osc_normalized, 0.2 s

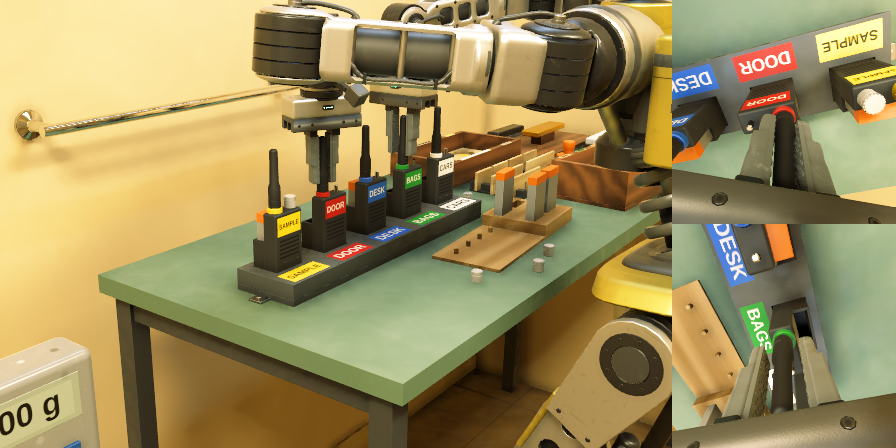R 439 -13 958, 0 0 -100, 100 1 0, 27. L 424 206 954, 0 0 -100, 40 92 -1, 16. Base. Camera -425 1123 1276, 63 -71 -31, -75 -67 0

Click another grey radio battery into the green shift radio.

[0.001, 0.000, 0.025, 0.000, 0.000, 0.000, 0.51, 0.000, 0.000, 0.000, -0.001, 0.000, -0.097, 0.99, 0.000, 0.000, 0.000]
